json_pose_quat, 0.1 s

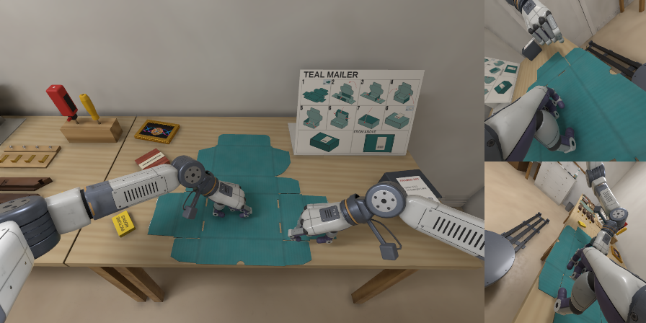R 385 -168 59, 0 12 -99, 3 99 12, 25, tips 16 19 107, 17 74 108, 6 44 74, -10 40 66, -21 40 60. L 486 31 6, 1 -1 -100, 2 100 -1, 27, tips 15 -18 113, 16 -76 114, 6 -43 72, -10 -41 64, -21 -40 58. Base. Head 0 48. Camera 126 0 652, 67 0 -74, 0 -100 0
{"right": {"position": [0.385, -0.168, 0.059], "rotation": [0.001, 0.013, 0.998, 0.061], "gripper": 0.025, "thumb": [0.016, 0.019, 0.107], "index": [0.017, 0.074, 0.108], "middle": [0.006, 0.044, 0.074], "ring": [-0.010, 0.040, 0.066], "little": [-0.021, 0.040, 0.060]}, "left": {"position": [0.486, 0.031, 0.006], "rotation": [0.005, 0.011, 1.000, -0.004], "gripper": 0.027, "thumb": [0.015, -0.018, 0.113], "index": [0.016, -0.076, 0.114], "middle": [0.006, -0.043, 0.072], "ring": [-0.010, -0.041, 0.064], "little": [-0.021, -0.040, 0.058]}, "base": [0.000, 0.000, 0.000], "head": [0.002, 0.838]}

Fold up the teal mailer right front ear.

{"right": {"position": [0.386, -0.168, 0.029], "rotation": [0.000, 0.013, 0.998, 0.061], "index": [0.017, 0.075, 0.108], "middle": [0.005, 0.044, 0.074]}, "left": {"position": [0.486, 0.034, -0.004], "rotation": [0.001, 0.010, 1.000, 0.000], "gripper": 0.038, "thumb": [0.015, -0.010, 0.115], "index": [0.015, -0.083, 0.116]}}
